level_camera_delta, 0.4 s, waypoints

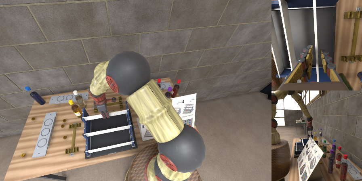R -211 794 429, 0 100 1, -20 0 98, 22. Base. Camera 1722, 0 77 63, 100 0 0

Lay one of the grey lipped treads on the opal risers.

R511439512500506500500 B500500500
